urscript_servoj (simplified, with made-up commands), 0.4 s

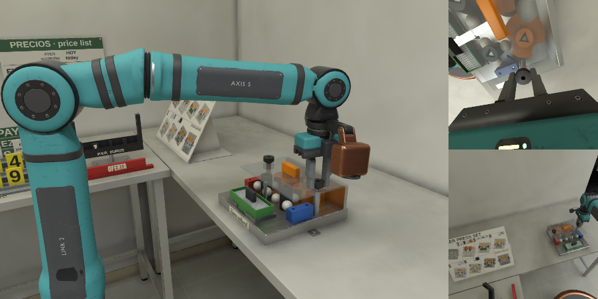R joints -7 -4 100 0 83 85, 615 72 116, 0 1 -100, 98 21 0, 29. Camera 341 -632 446, 7 94 -32, 100 -9 -3
servoj([-0.1263, -0.0655, 1.7457, 0.0053, 1.4567, 1.4804])
rq_move(187)

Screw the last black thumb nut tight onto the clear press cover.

servoj([-0.1259, -0.0642, 1.7449, 0.0022, 1.4564, 2.4782])
rq_move(197)
